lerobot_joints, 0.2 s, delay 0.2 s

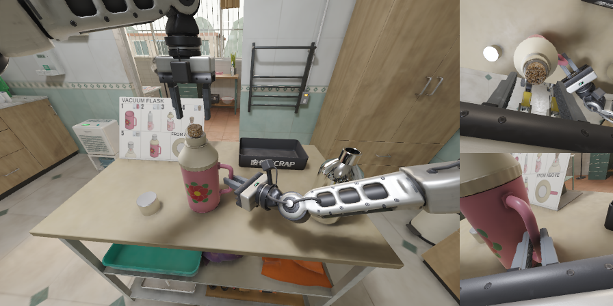R joints 91 30 -123 110 -39 -33 -51, 491 49 104, 59 78 -21, 80 -60 0, 13. L joints 125 25 -104 73 119 -101 -133, 486 139 317, 0 0 -100, 0 -100 0, 60. Torso joints 350. Base. Head 6 33. Camera 129 10 444, 83 9 -55, 11 -99 0
{"right_j1.pos": 91.2, "right_j2.pos": 29.5, "right_j3.pos": -123.1, "right_j4.pos": 109.6, "right_j5.pos": -38.6, "right_j6.pos": -33.5, "right_j7.pos": -51.0, "right_grip.pos": 12, "left_j1.pos": 125.2, "left_j2.pos": 25.0, "left_j3.pos": -103.8, "left_j4.pos": 72.7, "left_j5.pos": 119.5, "left_j6.pos": -101.1, "left_j7.pos": -133.5, "left_grip.pos": 55, "t1.pos": 350.5, "forward.pos": 0.0, "left.pos": 0.0, "turn_left.pos": 0.0, "pan.pos": 6.1, "tilt.pos": 33.2}

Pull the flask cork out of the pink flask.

{"right_j1.pos": 91.2, "right_j2.pos": 29.5, "right_j3.pos": -123.1, "right_j4.pos": 109.6, "right_j5.pos": -38.6, "right_j6.pos": -33.5, "right_j7.pos": -51.1, "right_grip.pos": 0, "left_j1.pos": 123.8, "left_j2.pos": 26.3, "left_j3.pos": -103.9, "left_j4.pos": 75.4, "left_j5.pos": 118.4, "left_j6.pos": -99.3, "left_j7.pos": -132.5, "left_grip.pos": 55, "t1.pos": 350.5, "forward.pos": 0.0, "left.pos": 0.0, "turn_left.pos": 0.0, "pan.pos": 6.2, "tilt.pos": 33.2}
